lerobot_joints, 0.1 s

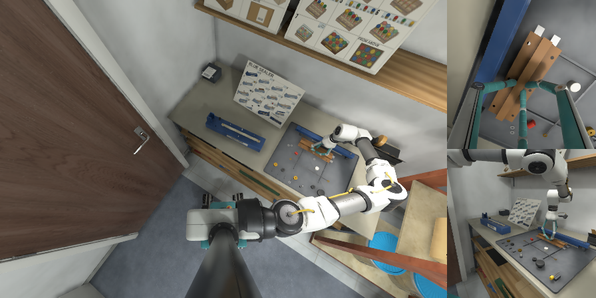R joints 80 84 -105 70 -82 62 21, 434 -638 31, 5 0 -100, -81 59 -4, 17, tips 0 -19 199, 10 9 197, -8 9 197. Torso joints 404. Base. Camera 43 -15 1103, 36 0 -93, -3 -100 -1
{"j1.pos": 79.7, "j2.pos": 83.6, "j3.pos": -104.8, "j4.pos": 70.3, "j5.pos": -81.6, "j6.pos": 62.3, "j7.pos": 20.8, "grip.pos": 10, "thumb_x.pos": 0.0, "thumb_y.pos": -19.0, "thumb_z.pos": 199.2, "index_x.pos": 9.6, "index_y.pos": 9.3, "index_z.pos": 197.4, "middle_x.pos": -8.4, "middle_y.pos": 9.2, "middle_z.pos": 197.4, "t1.pos": 404.1, "forward.pos": 0.0, "left.pos": 0.0, "turn_left.pos": 0.0}

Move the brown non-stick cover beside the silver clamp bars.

{"j1.pos": 79.5, "j2.pos": 83.7, "j3.pos": -105.0, "j4.pos": 70.6, "j5.pos": -81.8, "j6.pos": 61.8, "j7.pos": 21.1, "grip.pos": 1, "thumb_x.pos": 0.0, "thumb_y.pos": -7.1, "thumb_z.pos": 195.5, "index_x.pos": 4.6, "index_y.pos": 0.3, "index_z.pos": 194.5, "middle_x.pos": -3.2, "middle_y.pos": -0.5, "middle_z.pos": 194.4, "t1.pos": 404.1, "forward.pos": 0.0, "left.pos": 0.0, "turn_left.pos": 0.0}
